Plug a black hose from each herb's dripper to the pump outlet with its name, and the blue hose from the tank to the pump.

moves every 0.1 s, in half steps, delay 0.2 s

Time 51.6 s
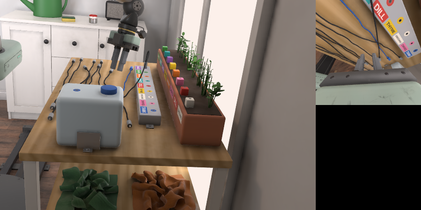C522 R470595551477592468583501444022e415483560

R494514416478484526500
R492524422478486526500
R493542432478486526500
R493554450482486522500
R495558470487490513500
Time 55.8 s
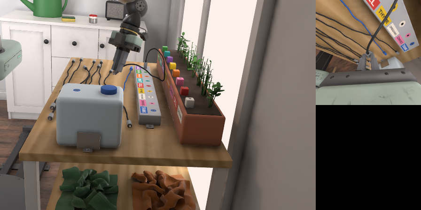C522 R472591551482594471579496438013e411479559

R518464585521518472500
R518464583519516472500
R518466583519516472500
R516466585519518472500
R518466585519518472500
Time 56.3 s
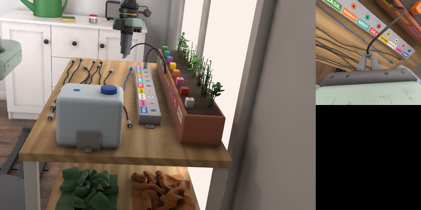C522 R478580576507599492564489424012e401471563

R518466583519516472500
R524468580519516472500
R536474575519516472500
R553482567519518472500
R569492549521518472500
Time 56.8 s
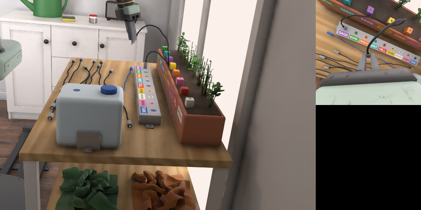C522 R484572596531595505549488414012e394467569

R580502532519516472500
R588510515519516470500
R587516507519516470500
R581526502518516474500
R571534503514514479500
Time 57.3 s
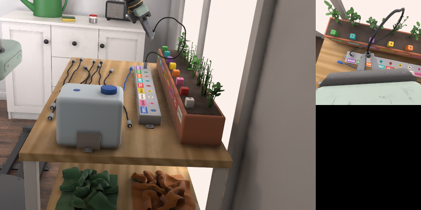C522 R504572606556582514532494405012e402473575

R555542505508510483500
R536544502505504489500
R520536500
R512522499
R504510502
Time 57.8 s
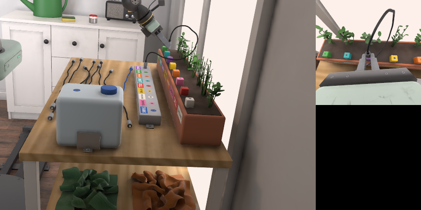C522 R519582607569571516522500403012e412483583

hold
hold
hold
hold
R502506498
R502512496500500498500
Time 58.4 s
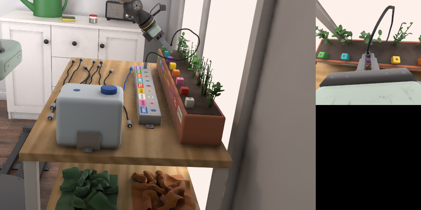C522 R520584608569571516523500403012e412484583

R500514498
R500512500
R500512500
R500518500
R500526500500500504500
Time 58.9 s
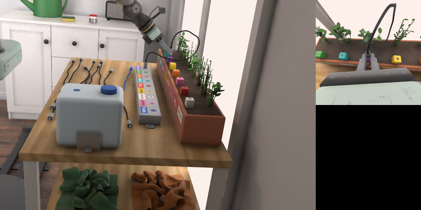C522 R520587607570569516523500403012e414485584

R500534500499500506500
R498536498497500508500
R498538498
R498530498499500508500
R498516498498500504500
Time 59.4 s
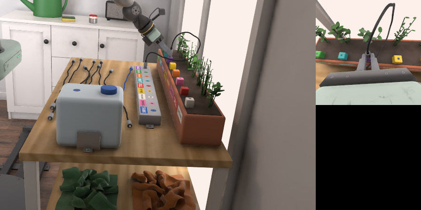C522 R520589607570569516523500403013e415487584

R498508498
R498504498
R498502498500500502500
R498500498
hold
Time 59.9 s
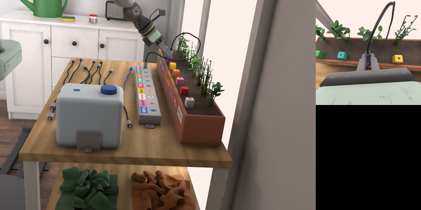C522 R520589607570569516523500403012e414486584

hold
R498500498498500502510
hold
R500500500500500500500
hold
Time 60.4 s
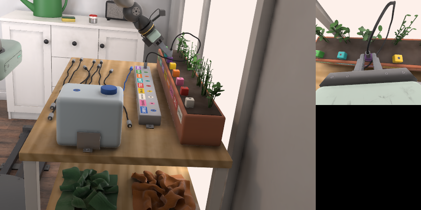C522 R520589607569570516523500403022e414486584

R494494499
R481482496
R461468492498498502500
R439456490492496505500
R425456489487490507500
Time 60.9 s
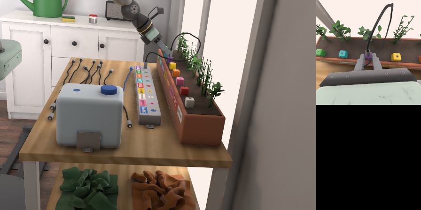C522 R516585606569570516523500403022e411482583

R421466496479484512500
R426476487476480516500
R430482479474480519500
R440490460474480519500
R456500444474480519500
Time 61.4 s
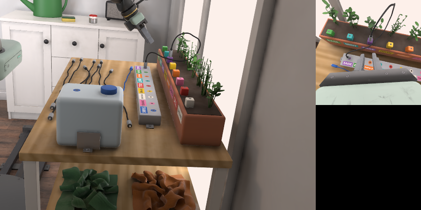C522 R496576602558580511538485409022e396470578

R475508430474480519500
R489514425474478519500
R496516424474478517500
R498516422476480516500
R498516424476480516500
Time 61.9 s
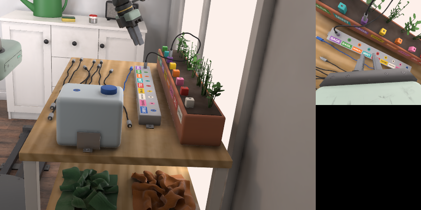C522 R489579582541591499560471426022e396468567

R498516422474480517500
R498516424474480517500
R498514422474480517500
R498514422474480517500
R496516424474480517500
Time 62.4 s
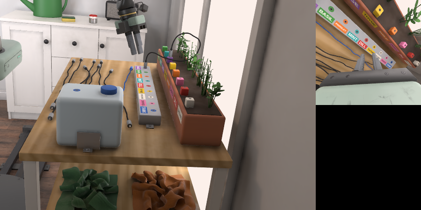C522 R488582563529594485576467444022e401471561

R498514424474480517500
R498516422476480516500e521516484
R498514424475480515500e521516484
R498514424473480515500
R499514426474480517500
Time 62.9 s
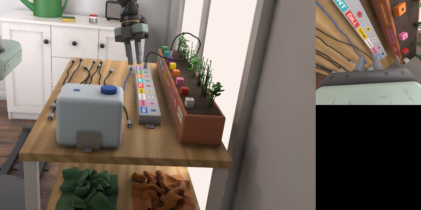C522 R487587539518592465591471471022e406475557

R499516426474480517500
R498514424474480517500
R498514424474480517500
R501518426474480517500
R499524428473480515500
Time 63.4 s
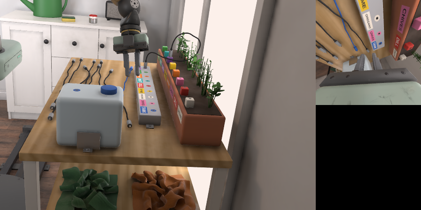C522 R487590521513584448598481493022e412480556

R499532434475480515500
R500544444476480516500
R504556455477482514500
R503558472485488510500
R500546484492494505500
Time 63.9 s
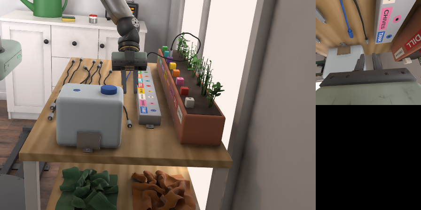C522 R487601504512572432599497514022e422490557

R501530494
R502516500
R500506500
hold
hold
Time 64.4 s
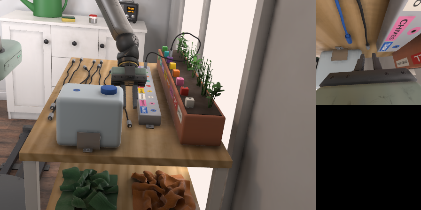C522 R487609502512570430599500517022e426496558

hold
R500500500498500500500
hold
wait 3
R501500488
R504504476502500500500
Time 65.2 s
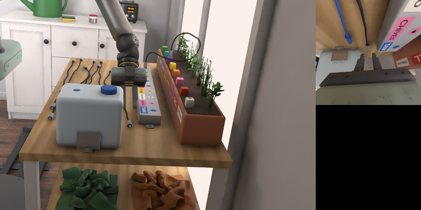C522 R487609502512570429599500517022e426496559

R504520476
R502536484502498500500
R501540490
R501534492
R502528496
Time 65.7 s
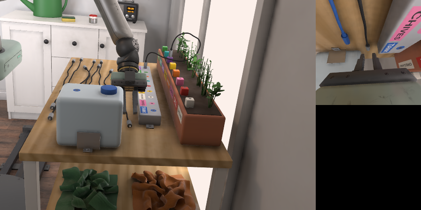C522 R488614497513571430598500518022e429501556

R502520496
R500512498
hold
hold
hold
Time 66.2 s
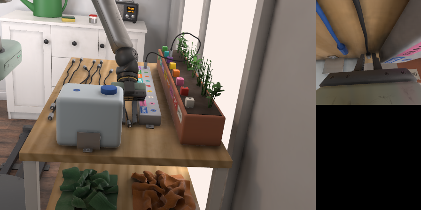C522 R488620496513571430598499518022e431505556

hold
R500500500500500500477
hold
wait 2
R500496500
R498482504502500500500
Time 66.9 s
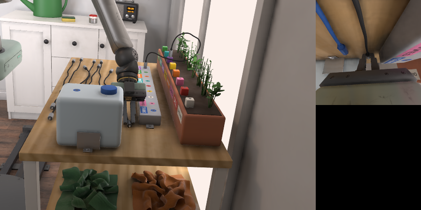C522 R488619496513571430598499518012e431505556

R499466510504502498500
R499458514509512491500
R500460516517520484500
R500464518522524482500
R500470520522524480500
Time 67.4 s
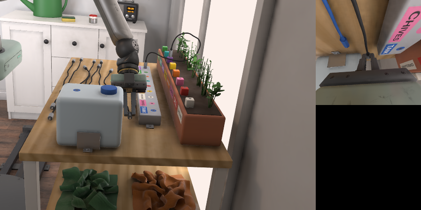C522 R488611499513575435599492510012e426497554

R500474520522524480500
R498474522522524480500
R498476524522524480500
R499480526522524480500
R499482526522524480500
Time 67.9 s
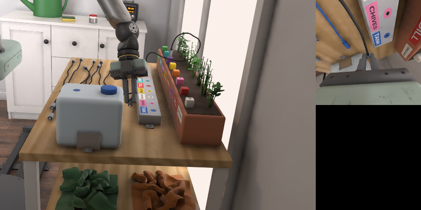C522 R488603505515584448595473483012e419488550

R497484526522524480500
R497486526522524480500
R495486529520524480500
R495486529520524480500
R495488527522524480500
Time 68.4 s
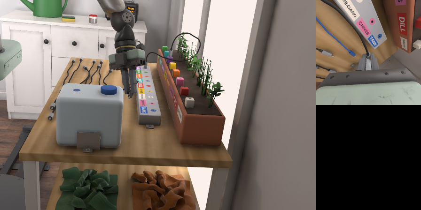C522 R487599512522590461581461456012e413481548

R496488524522524480500
R495488527522524480500
R497488528522524480500
R499488526522524480500
R505490526522524480500
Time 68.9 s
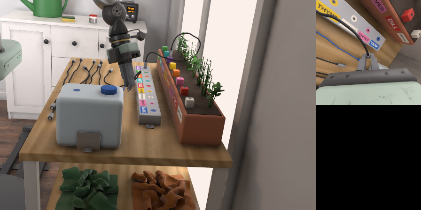C522 R486596520532591474560459431012e406476548

R509494525522524480500
R516496521522524478500
R522500516522524478500
R525504510522524480500
R529506505520524480500
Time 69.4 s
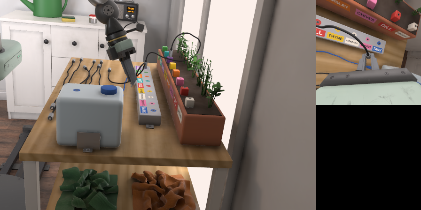C522 R490594526547587484531467411012e404474549

R528504501520524480500
R528506501522524480500
R528510499522524478500
R526512499522524478500
R524516498522524480500
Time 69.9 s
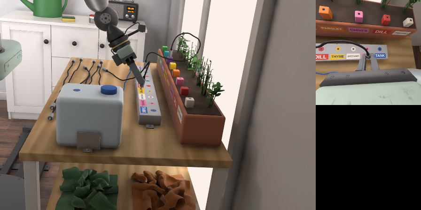C522 R497596526559580488506481402012e408478547

R522518496520522480500
R524524496516520482500
R522528496513516487500e530530501
R518526496507508491500
R512518499
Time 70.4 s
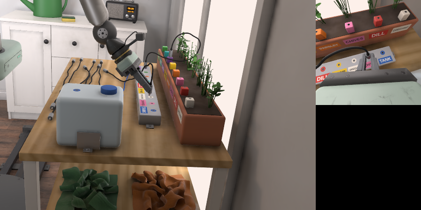C522 R503602525569571488485499401012e415484545

R506508499
hold
hold
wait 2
R500506500502500502500
R500512500504500504500
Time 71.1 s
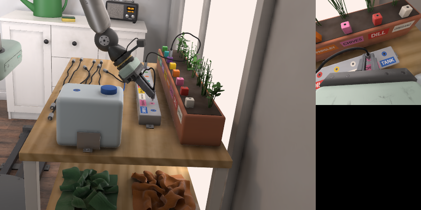C522 R505604525570570488484500401012e417487545

R500514500
R500512500
R500514500
R500518500
R498526500500500504500
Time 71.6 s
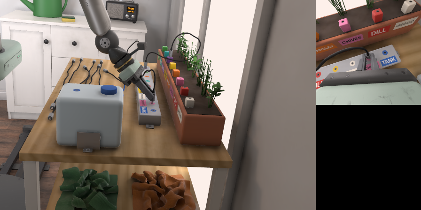C522 R505607525570571490484501401012e418489543

R498536500501500508500
R498548500501500510500
R498558500501500512500
R500562500501500514500
R498550500
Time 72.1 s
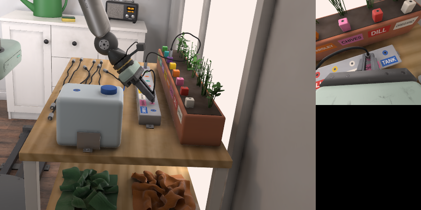C522 R505610525570571489484501401013e420490543

R498540500501500510500
R506506499500500502500
hold
hold
hold
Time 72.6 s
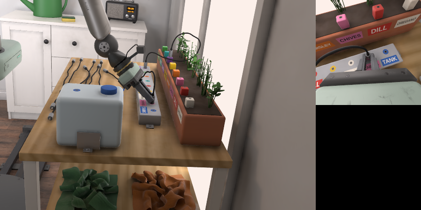C522 R505610525570571489484501401012e420490543

hold
R504504500
R502502500
hold
R500502500500500500510
hold
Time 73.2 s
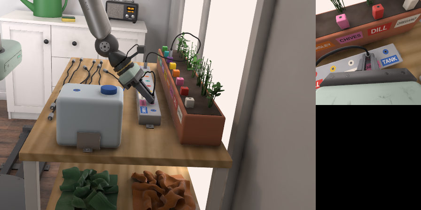C522 R505610525570571489484501401012e419490543

hold
hold
R496496500
R486486501
R470470503
R452448501505504506500
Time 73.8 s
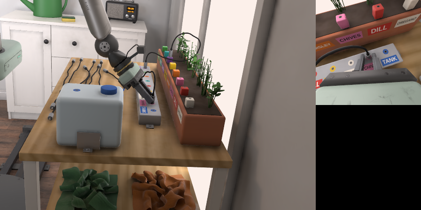C522 R504608525570571489484501401022e418489543

R438434500509506513500
R434432499514510521500
R437442510517512528500
R448462539519514532500
R459484568519514532500
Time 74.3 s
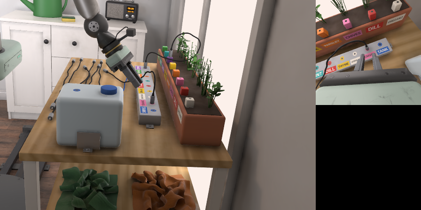C522 R490594525561579491478506403022e400473541

R466502586519514532500
R471508589519514532500
R475510589519514530500
R475510589519514530500
R473510589519514530500
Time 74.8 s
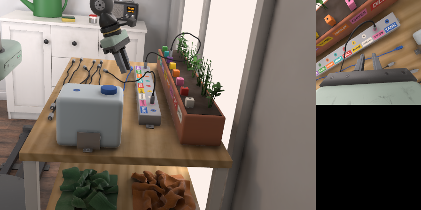C522 R479592548532595502460515409022e398470547

R473508589519514532500
R475508589519514532500
R475510589521514530500
R475510589521514530500
R474508587519514530500
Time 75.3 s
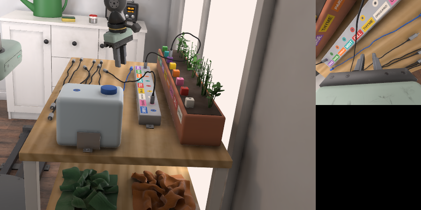C522 R472594570507599516445517418022e404474551

R475508589519512530500
R474508587519514530500e536530500
R474508587519514530500
R474510587519514530500
R475512589521514530500
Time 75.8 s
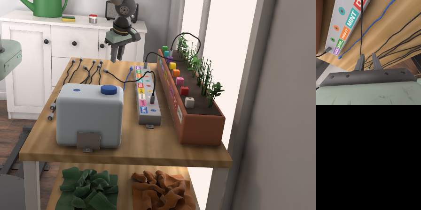C522 R465596594483592534431513429022e413481553

R476516585521514530500
R477532575519514530500
R480548564517514526500
R484558544514510521500
R488556523509506513500
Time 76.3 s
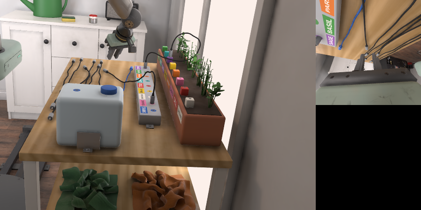C522 R459602617464577553419503441022e425495554

R493542511
R498524504
R500510502502500500500
hold
hold
